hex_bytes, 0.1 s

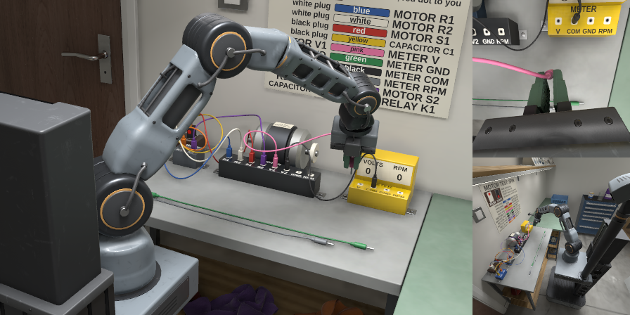R 277 542 1215, 10 92 37, 97 0 -25, 10. Base. Camera 1492, 1 41 91, 100 -3 0

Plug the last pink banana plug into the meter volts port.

84F8238DF7BB89188CFFF800800800
